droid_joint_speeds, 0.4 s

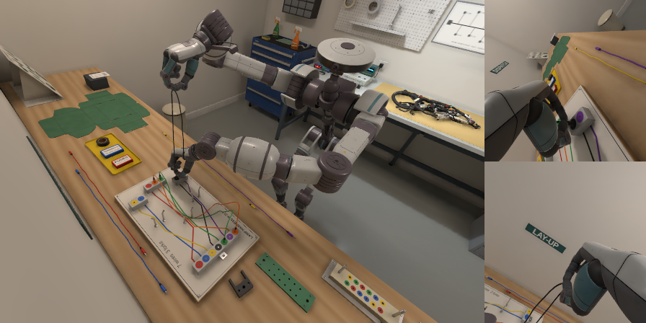R joints 141 50 -76 99 -121 74 -131, 854 -237 458, 43 0 -90, 90 1 43, 0, tips 24 51 134, 28 65 135, 9 56 79. L joints 119 9 -88 72 84 -43 -34, 872 -257 68, 44 -5 -90, -1 100 -6, 0, tips 23 -46 133, 27 -67 136, 9 -56 79. Torso joints 356. Base. Camera 1207 352 777, -59 -45 -67, -68 72 11

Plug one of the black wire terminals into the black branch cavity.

[0.00, 0.00, 0.00, 0.00, 0.00, 0.00, 0.00, 1.00, 0.000, 0.000, 0.000, 0.000, 0.000, 0.000, 0.000, 0.000, 0.000, -0.01, 0.00, 0.00, 0.00, -0.01, 0.01, 0.00, 1.00, 0.000, 0.000, 0.000, 0.000, 0.000, 0.000, 0.000, 0.000, 0.000, 0.000, 0.000, 0.000, 0.000]
